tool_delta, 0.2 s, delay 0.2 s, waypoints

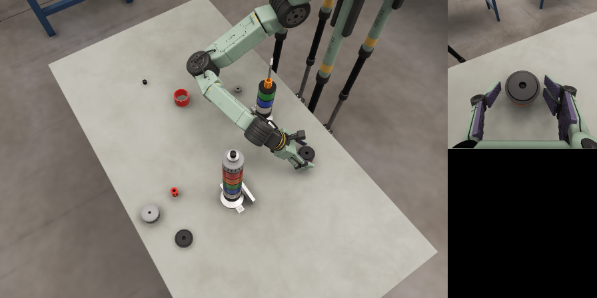R 268 1084 529, 71 71 3, 5 0 -100, 80. Base. Camera 1117, -1 89 45, 100 1 0

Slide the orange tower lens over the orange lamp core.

R501500501500500500473 B500500500
